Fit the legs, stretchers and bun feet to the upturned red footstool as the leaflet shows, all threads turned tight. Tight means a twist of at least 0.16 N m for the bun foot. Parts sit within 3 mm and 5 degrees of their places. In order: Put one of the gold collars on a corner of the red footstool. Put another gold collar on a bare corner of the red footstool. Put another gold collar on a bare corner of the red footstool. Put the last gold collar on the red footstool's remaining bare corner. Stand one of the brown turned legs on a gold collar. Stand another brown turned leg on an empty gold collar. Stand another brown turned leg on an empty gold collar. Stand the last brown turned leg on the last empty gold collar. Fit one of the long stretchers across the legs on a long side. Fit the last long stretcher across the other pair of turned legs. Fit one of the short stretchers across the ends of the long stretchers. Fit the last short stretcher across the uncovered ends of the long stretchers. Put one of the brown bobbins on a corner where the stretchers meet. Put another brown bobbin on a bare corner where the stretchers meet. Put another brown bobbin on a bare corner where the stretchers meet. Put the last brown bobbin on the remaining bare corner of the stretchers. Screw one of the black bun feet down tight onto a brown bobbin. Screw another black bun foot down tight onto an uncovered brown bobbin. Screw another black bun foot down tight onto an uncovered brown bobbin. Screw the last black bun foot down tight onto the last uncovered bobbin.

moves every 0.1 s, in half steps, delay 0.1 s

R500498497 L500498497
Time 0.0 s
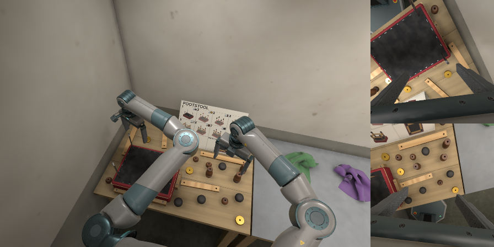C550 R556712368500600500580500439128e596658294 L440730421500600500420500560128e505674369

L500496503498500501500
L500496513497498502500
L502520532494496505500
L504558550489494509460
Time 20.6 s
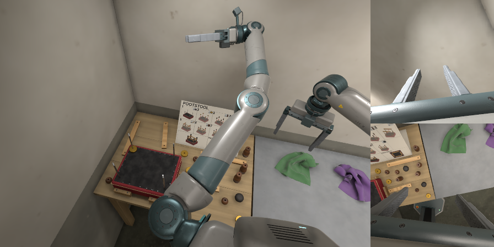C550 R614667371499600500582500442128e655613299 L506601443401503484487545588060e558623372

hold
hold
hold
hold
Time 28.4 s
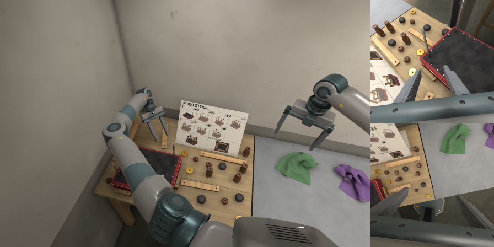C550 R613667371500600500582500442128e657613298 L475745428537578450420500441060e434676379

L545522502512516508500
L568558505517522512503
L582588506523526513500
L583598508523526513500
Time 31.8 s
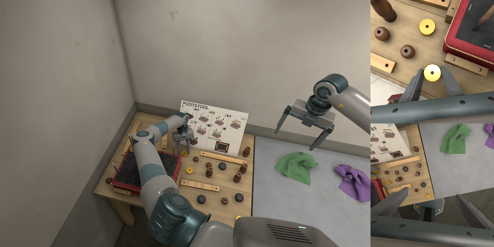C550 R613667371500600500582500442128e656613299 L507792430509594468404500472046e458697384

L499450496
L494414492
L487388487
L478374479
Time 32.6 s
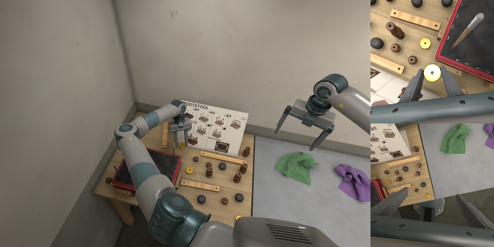C550 R613667371500600500582500442128e656613299 L502761426509595470404500472046e443683383

L456374461
L456374461
L456378461
L463396466
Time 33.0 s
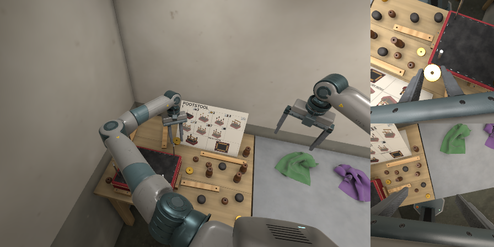C550 R613667371500600500582500442128e656613299 L494740420509595469404500472046e432672378

L472420474
L485452484
hold
L499492496500500500500
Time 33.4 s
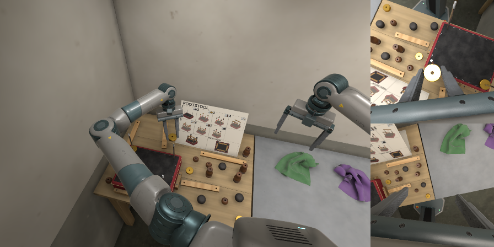C550 R613667371500600500582500442128e657613299 L489728416509595469404500472046e426666374

hold
hold
hold
L506496472
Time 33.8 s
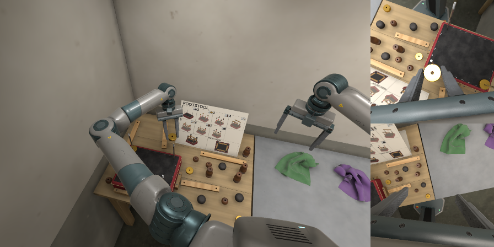C550 R613667371500600500582500442128e656613299 L489727416509595469404500472046e425666374

L512496454
L513498449
L510498458
L507500474
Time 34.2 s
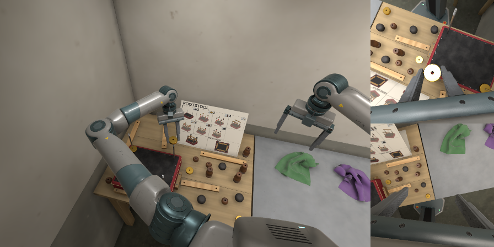C550 R613667371500600500582500442128e657613299 L491727410509595469404500472046e423665372

L504504486
L501506494
L500508497
L500510497
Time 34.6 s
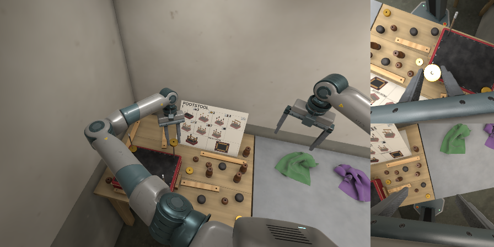C550 R613667371500600500582500442128e656613299 L492729408509595469404500472046e422664372

L500512497
hold
L500504497
hold
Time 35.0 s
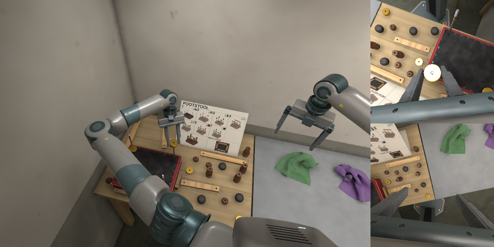C550 R613667371500600500582500442128e657613299 L492731408509595469404500472046e422665372

hold
hold
L499520496
L500546497
L500580497
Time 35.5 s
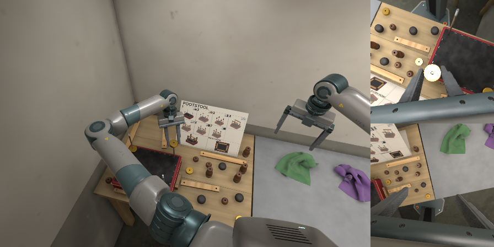C550 R613667371500600500582500442128e657613299 L492732408509595469404500472046e422665372

L502602499e515526509
L502618496
L500618497
L499614496
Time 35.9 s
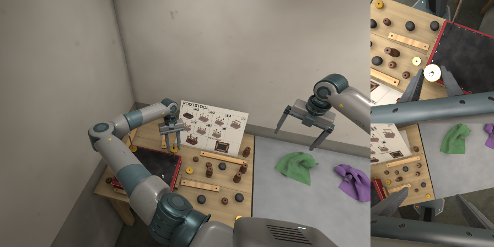C550 R613667371500600500582500442128e656613299 L492748408509594468404500472046e424669372

L499604496
L500580497
L500554497502500499514
L500528497
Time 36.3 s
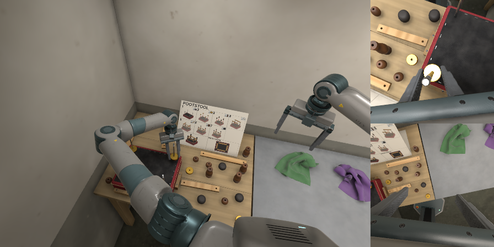C550 R613667371500600500582500442128e657613299 L492766408509594468404500472046e427675373

hold
hold
L500498497
hold
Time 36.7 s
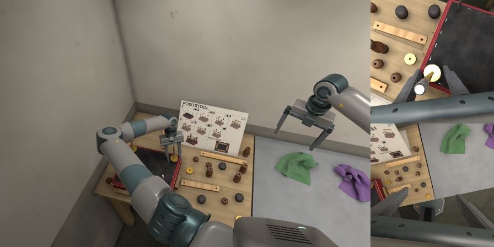C550 R613667371500600500582500442128e657613299 L492770408509595469404500472060e427677373

hold
L500474497
L500448497
L500410497
L500384497
L503366495
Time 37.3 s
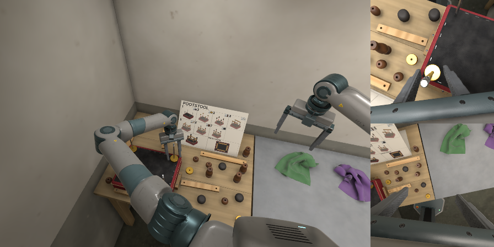C550 R613667371500600500582500442128e657613299 L492763408510595469404500472060e426674373

L508362491500502500500
L524372476498506501500
L542388459498512501500
L567432436498518501500
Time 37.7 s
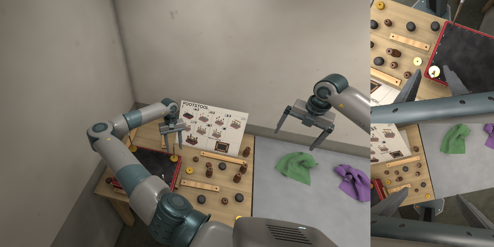C550 R613667371500600500582500442128e657613299 L493741407509595469404501473060e423667372

L584478423498522501503e536514530
L592520414500524500500e547530534
L592544414499524498500
L592558414499522498500
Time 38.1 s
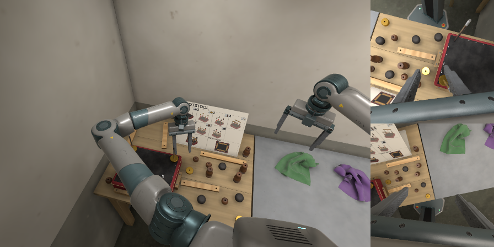C550 R613667371500600500582500442128e656613299 L506734396505595469401500485063e428668376

L591562415497522500500
L592562417500522500500
L592562417500524500500
L592560417499524498500
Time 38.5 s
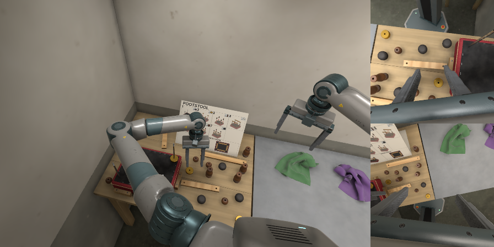C550 R613667371500600500582500442128e656613299 L521745382500595468400499498063e439678381

L591560415499524498500
L589560416499522498500
L589562416502522499500e605566516
L591560418502522499500
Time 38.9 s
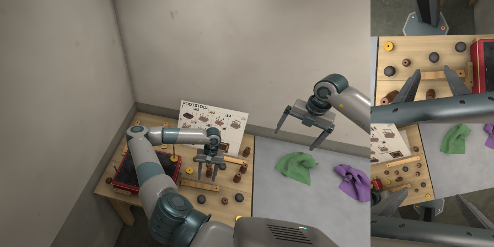C550 R613667371500600500582500442128e656613299 L537756368496594467401500512063e455690386

L592560417502522499500
L592560417500524500500
L592562417500524500500
L591562418500522500500
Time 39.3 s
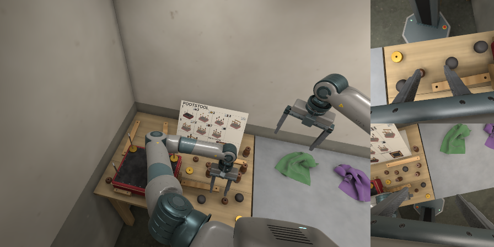C550 R613667371500600500582500442128e656613299 L552767354491595469403500526063e474702387

L591562418502522499500
L591562418500522497500
L589560422500522497500
L576550432502520499500
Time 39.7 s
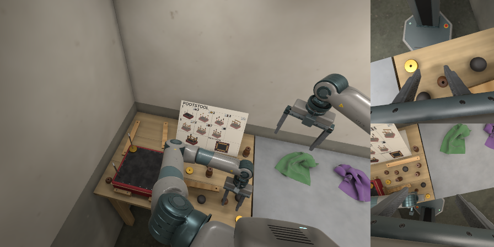C550 R613667371500600500582500442128e656613299 L568778340487594470408499539063e495712383

L559538446502516499500
L535522467
L515510483
hold
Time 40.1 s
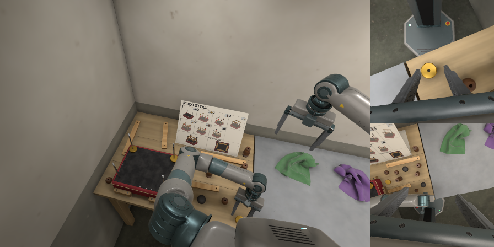C550 R614667371500600500582500442128e656613299 L579785330484594472412499548063e510718378

hold
hold
hold
hold
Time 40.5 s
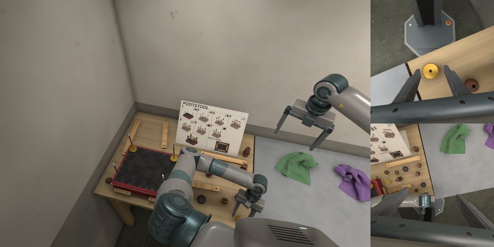C550 R613667371500600500582500442128e656613299 L579786330484595472412500548063e510718377

hold
L500500500
hold
hold
hold
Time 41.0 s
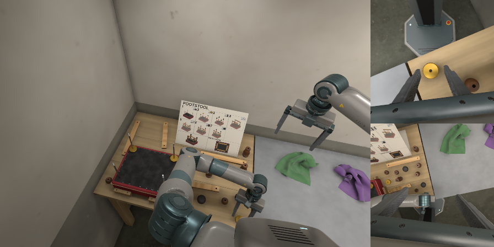C550 R613667371500600500582500442128e656613299 L579786330484595472412500548063e510718377

L501508492
L503518485
L503528485
L501530492
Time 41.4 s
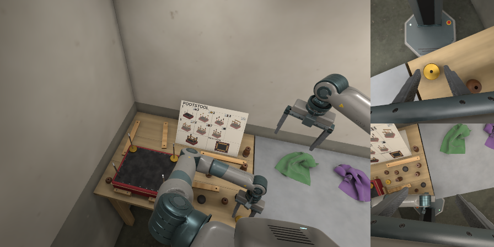C550 R613667371500600500582500442128e656613299 L580788329484595472412500548063e511719377

L499522496
hold
hold
L499500498500500500460
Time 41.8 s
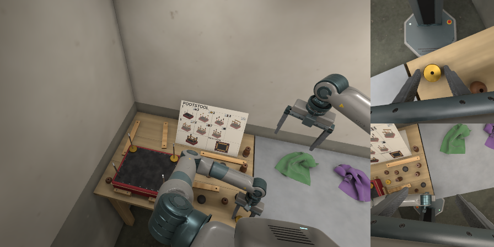C550 R613667371500600500582500442128e656613299 L580792328484595472412500548063e511721375

L499498498500500500460
L500498500500500500460
L500498500500500500490
L502498499500500500490
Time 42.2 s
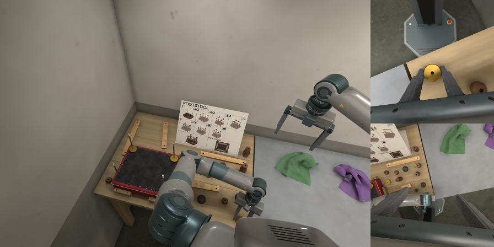C550 R613667371500600500582500442128e656613299 L580792328484595471412500548045e511721375

L500498497500500500490
hold
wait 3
L493478501
L484456505
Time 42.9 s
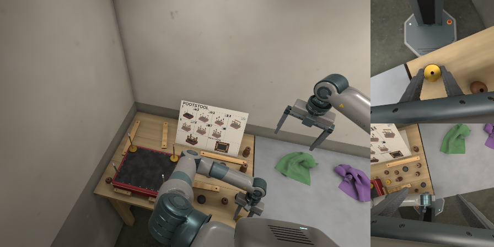C550 R613667371500600500582500442128e656613299 L580792328484594471412500548045e511721375

L455434518500498500500
L426426529500498500500
L403422539500496500500
L393424542
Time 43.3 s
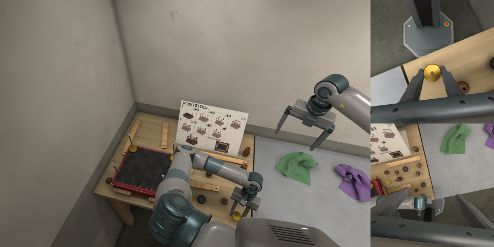C550 R614667371500600500582500442128e656613299 L572781332485595472412500547045e504717380

L391426543498496501500
L391426543500496503500
L392426545500496503500
L391428543500496503500
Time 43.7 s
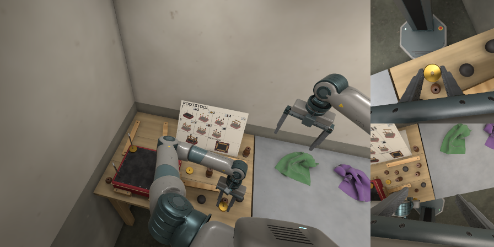C550 R613667371500600500582500442128e656613299 L553768340486595471411501545045e485707386

L391428543498496501500
L391428543498496501500
L391426543
L393426542500496503500
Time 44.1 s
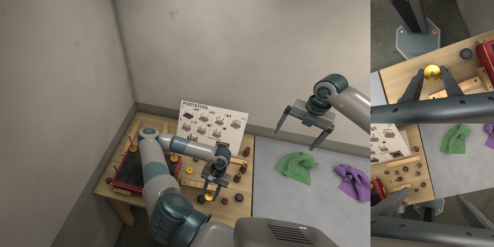C550 R613667371500600500582500442128e656613299 L535756348487595471409501543045e464695387

L393426542500496503500
L393428542501496502500
L391428543501496502500
L391428543
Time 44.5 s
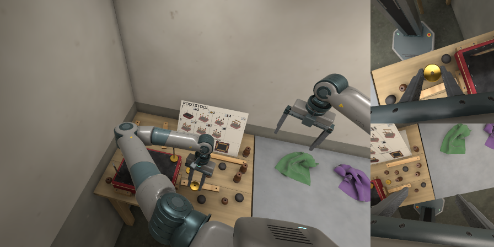C550 R613667371500600500582500442128e656613299 L516744356487595470409500540045e443681383

L391426543498496501500
L391426543498496501500
L391430543500496500500
L396438542501496502500
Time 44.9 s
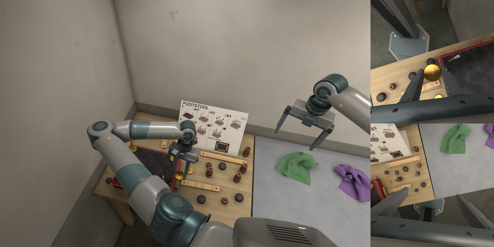C550 R613667371500600500582500442128e656613299 L497732364488595470408501538045e423666372

L415466532501496502500
L441494522
L467508511
hold
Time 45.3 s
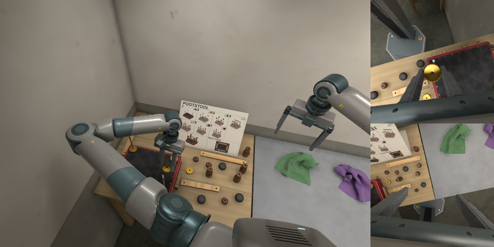C550 R613667371500600500582500442128e656613299 L483727370489595470407501536045e412656361

hold
hold
hold
hold
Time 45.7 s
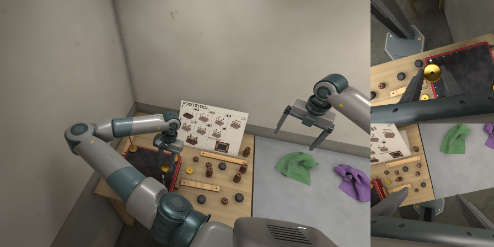C550 R613667371500600500582500442128e656613299 L482728370488595470407500536045e411655360

hold
L502498496
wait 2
L494496474
L487496454
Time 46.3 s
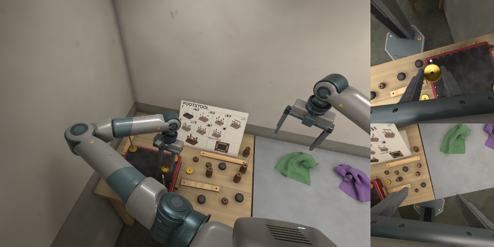C550 R613667371500600500582500442128e656613299 L482728370488595470407500536045e411655360

L482496448
L485498458
L492502473
L497504487
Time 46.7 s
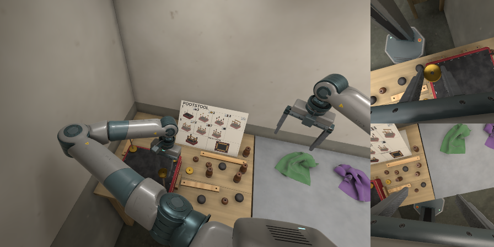C550 R613667371500600500582500442128e656613299 L480727363488595470407500536045e408652356

L501508494
L502510499
L500512497
L500512497
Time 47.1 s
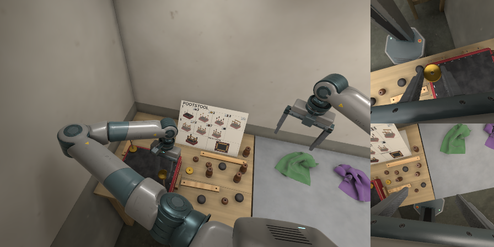C550 R613667372500600500582500442128e656613299 L480729362488595470407500536045e408652356

hold
hold
hold
hold
L500522497
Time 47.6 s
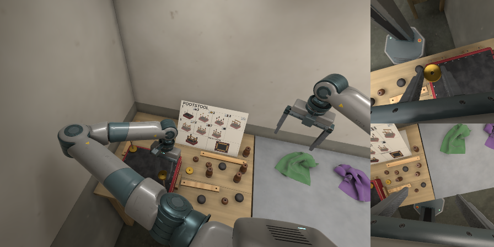C550 R613667371500600500582500442128e656613299 L480731362488595470407500536045e408652356

L500548497
L500580497
L500602497
L500618497
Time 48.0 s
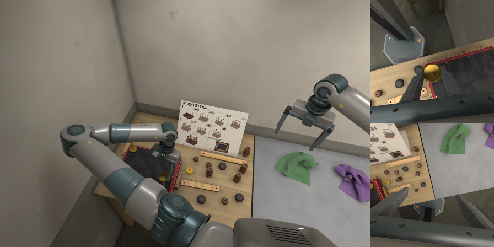C550 R613667371500600500582500442128e656613299 L480738362488595470407500536045e409654358

L500620497
L500614497
L502604496
L502580496
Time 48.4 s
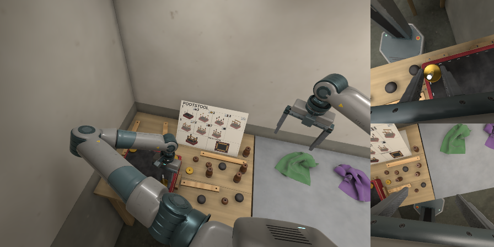C550 R613667371500600500582500442128e656613299 L480759362488594469407500536045e412661362

L500554497503500500515
L500528497
L500510497500500500500
hold
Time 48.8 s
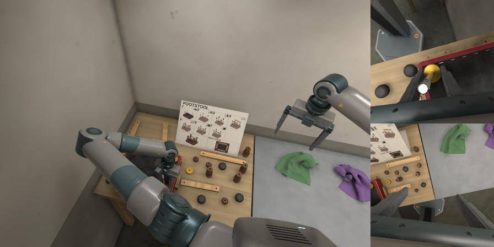C550 R613667371500600500582500442128e656613299 L480770362488595470407500536045e415666364

hold
hold
L500498497
hold
hold
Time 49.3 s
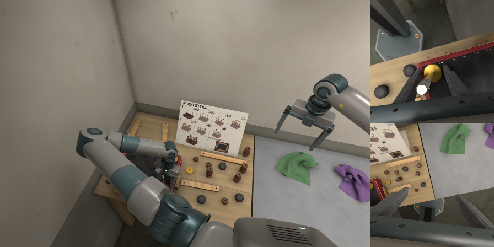C550 R613667371500600500582500442128e656613299 L480771362488594469407500536060e415667364

L500474497
L500446497
L502408499
L502382499500498500500
L503366498500496500500
